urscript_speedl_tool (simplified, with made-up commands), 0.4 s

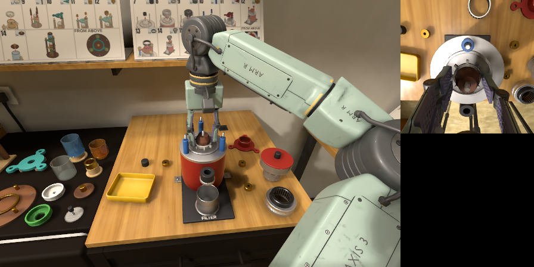R 8 307 428, 0 100 0, 99 0 11, 48. Base. Head -1 35. Camera 475, 0 57 82, 100 0 0

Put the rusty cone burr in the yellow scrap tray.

speedl(in_tool([0.000, 0.000, 0.004, 0.00, 0.00, 0.00]), a=5)
rq_move(191)
set_base([0.000, 0.000, 0.000])
set_head([0.00, 0.00])
